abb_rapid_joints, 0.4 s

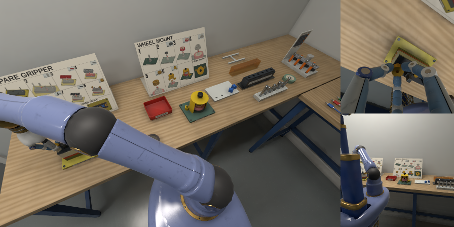R joints -63 49 -6 55 5 77 137, 357 519 115, -1 -1 -100, 19 -98 0, 19, tips 0 -17 146, 16 9 146, -15 9 146. Torso joints 531. Base. Head -14 54. Camera 11 134 666, 57 -14 -81, -24 -97 0
MoveAbsJ [-63.0,48.9,-6.4,54.6,5.3,77.3,136.7], vmax, fine, tool0;
g_MoveTo 19.2;
Set_thumb [0.0,-17.0,146.0];
Set_index [15.9,8.8,146.3];
Set_middle [-15.1,9.1,146.4];
Set_torso [531.5];
Set_base [0.0,0.0,0.0];
Set_head [-14.1,54.0];

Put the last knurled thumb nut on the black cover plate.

MoveAbsJ [-63.0,48.5,-6.3,57.4,5.4,74.4,136.5], vmax, fine, tool0;
g_MoveTo 4.6;
Set_thumb [0.0,-9.1,142.3];
Set_index [3.9,2.8,140.4];
Set_middle [-3.7,2.9,140.7];
